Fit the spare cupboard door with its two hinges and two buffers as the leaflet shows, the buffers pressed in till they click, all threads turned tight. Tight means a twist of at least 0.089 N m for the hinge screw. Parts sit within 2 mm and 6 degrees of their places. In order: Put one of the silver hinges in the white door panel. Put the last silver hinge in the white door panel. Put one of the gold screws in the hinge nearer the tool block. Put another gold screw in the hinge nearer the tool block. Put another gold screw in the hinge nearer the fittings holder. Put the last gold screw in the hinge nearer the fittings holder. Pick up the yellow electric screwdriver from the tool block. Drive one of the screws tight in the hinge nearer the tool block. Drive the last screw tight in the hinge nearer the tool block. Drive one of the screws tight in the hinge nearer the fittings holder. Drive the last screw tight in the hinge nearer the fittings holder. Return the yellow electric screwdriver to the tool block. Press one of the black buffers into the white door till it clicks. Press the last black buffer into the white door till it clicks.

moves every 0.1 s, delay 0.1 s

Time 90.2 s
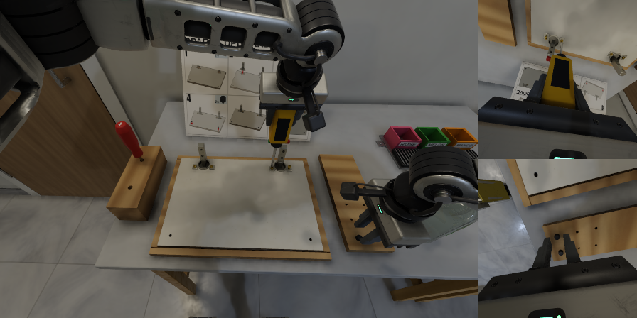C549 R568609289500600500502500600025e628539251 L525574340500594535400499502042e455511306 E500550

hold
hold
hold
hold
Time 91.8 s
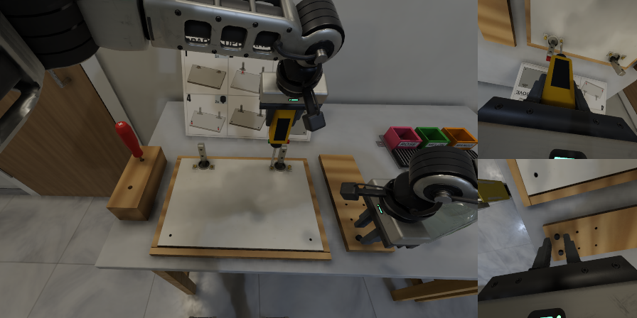C549 R568609289500600500502500600025e628539251 L525574340500594535400499502042e456511306 E500550

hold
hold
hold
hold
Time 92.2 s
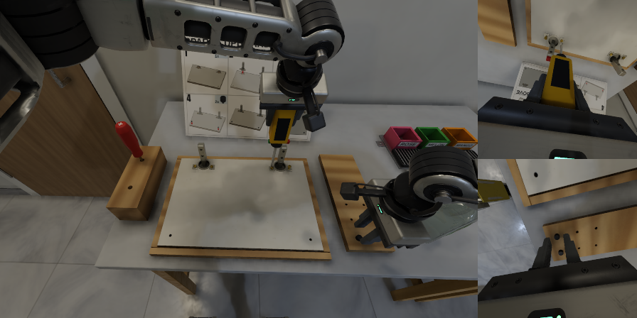C549 R568609289500600500502500600025e628539251 L525574340500594535400499502042e455511306 E500550

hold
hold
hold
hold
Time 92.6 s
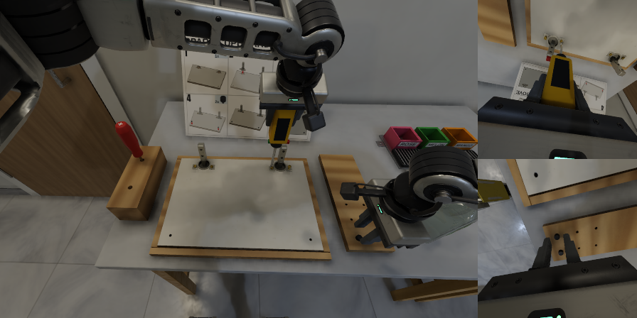C549 R568609289500600500502500600025e628539251 L525574340500594534400499502042e456511306 E500550

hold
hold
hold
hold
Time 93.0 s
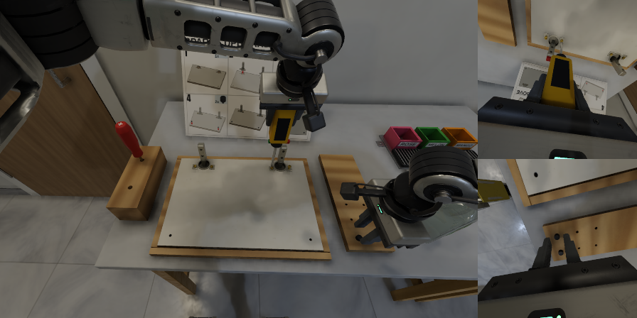C549 R568609289500600500502500600025e628539251 L525574340500594535400500502042e455511306 E500550

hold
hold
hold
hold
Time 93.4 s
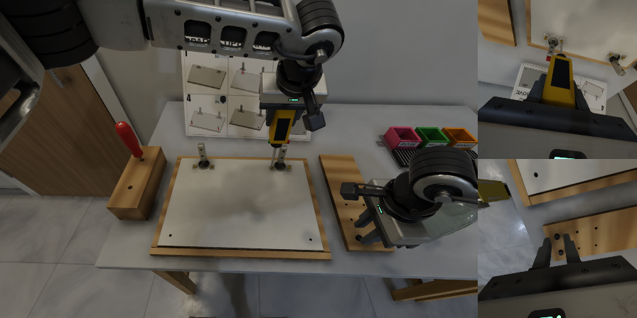C549 R568609289500600500502500600025e628539251 L525574340500594534400499502042e456511306 E500550

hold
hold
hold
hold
